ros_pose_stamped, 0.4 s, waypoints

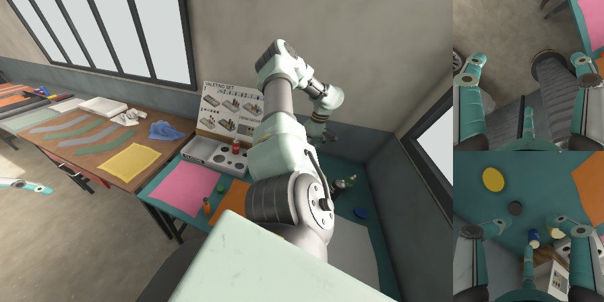R 15 -727 199, 0 0 -100, 91 41 0, 65, tips 0 -41 146, 35 20 147, -35 20 147. L 550 46 348, 0 0 -100, 0 -100 0, 142, tips 0 82 147, 71 -41 147, -71 -41 147. Base. Head -60 42. Camera 67 -76 665, 37 -64 -67, -87 -50 0
right_pose: {position: {x: 0.0148, y: -0.7266, z: 0.1989}, orientation: {x: 0.542, y: 0.841, z: 0.000, w: 0.001}}
right_gripper: {position: 0.0654}
right_thumb: {thumb_x: 0.0000, thumb_y: -0.0406, thumb_z: 0.1463}
right_index: {index_x: 0.0355, index_y: 0.0203, index_z: 0.1468}
right_middle: {middle_x: -0.0351, middle_y: 0.0203, middle_z: 0.1466}
left_pose: {position: {x: 0.5496, y: 0.0456, z: 0.3475}, orientation: {x: 1.000, y: 0.001, z: -0.001, w: 0.000}}
left_gripper: {position: 0.1421}
left_thumb: {thumb_x: 0.0000, thumb_y: 0.0820, thumb_z: 0.1466}
left_index: {index_x: 0.0711, index_y: -0.0410, index_z: 0.1465}
left_middle: {middle_x: -0.0711, middle_y: -0.0410, middle_z: 0.1465}
base: {forward: 0.0000, left: 0.0000, turn_left: 0.000}
head: {pan: -1.047, tilt: 0.732}

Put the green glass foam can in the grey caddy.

right_pose: {position: {x: -0.1567, y: -0.7436, z: 0.1984}, orientation: {x: 0.582, y: 0.813, z: 0.001, w: -0.001}}
right_gripper: {position: 0.0656}
right_thumb: {thumb_x: 0.0000, thumb_y: -0.0408, thumb_z: 0.1462}
right_index: {index_x: 0.0361, index_y: 0.0205, index_z: 0.1467}
right_middle: {middle_x: -0.0357, middle_y: 0.0212, middle_z: 0.1465}
left_pose: {position: {x: 0.5495, y: 0.0456, z: 0.3476}, orientation: {x: 1.000, y: 0.001, z: 0.000, w: 0.000}}
